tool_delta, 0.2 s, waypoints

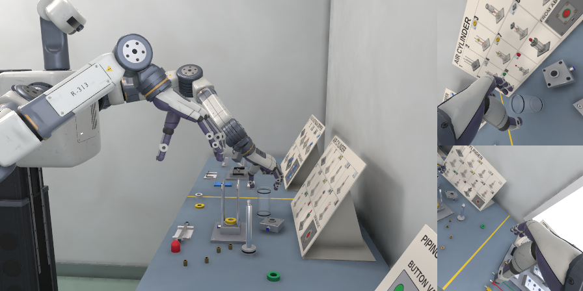R -60 180 783, 0 100 0, 100 0 8, 96, tips 15 -12 123, 21 106 124, 4 106 125, -13 107 122, -28 104 102. L 149 404 1287, 3 94 34, -100 0 9, 63, tips 15 -8 125, 24 -86 125, 6 -86 125, -10 -40 66, -21 -39 59. Base. Camera 517, 0 20 98, 100 1 0

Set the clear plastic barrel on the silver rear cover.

R500500500t500500500i500500500m500500500r500500500l500500500 L504500512500500501500t500500500i500500500m500500500r500499500l500500500 B500500500
